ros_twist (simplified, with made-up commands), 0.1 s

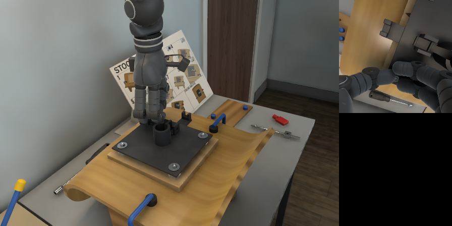R 482 -691 233, -1 0 -100, 54 84 -1, 0, tips 0 -12 159, 15 5 158, -15 13 161. Base. Camera 601 -107 625, -21 -81 -54, -95 29 -7

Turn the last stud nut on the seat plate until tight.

twist: {linear: {x: 0.006, y: 0.003, z: -0.009}, angular: {x: -0.03, y: 0.02, z: -1.84}}
gripper: {position: 0.000}
thumb: {thumb_x: 0.000, thumb_y: 0.000, thumb_z: 0.000}
index: {index_x: 0.000, index_y: 0.000, index_z: 0.000}
middle: {middle_x: 0.000, middle_y: 0.000, middle_z: 0.000}
cmd_vel: {linear: {x: 0.000, y: 0.000}, angular: {z: 0.00}}
